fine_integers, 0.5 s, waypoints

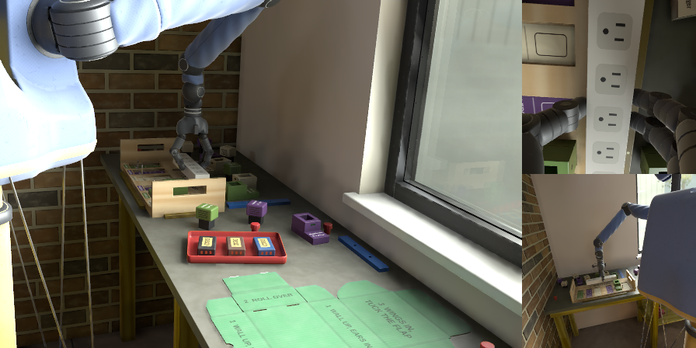R 713 -49 945, 0 0 -100, 82 -58 0, 44, tips 0 -34 176, 15 32 178, -15 32 178. Base. Camera -875 -1302 1518, 82 50 -28, 53 -84 6
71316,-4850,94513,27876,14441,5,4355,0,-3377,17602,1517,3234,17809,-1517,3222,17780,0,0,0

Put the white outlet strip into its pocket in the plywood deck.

71165,-4746,92289,27903,14611,362,2895,0,-492,16544,1517,895,17069,-1517,937,17094,1,0,-2
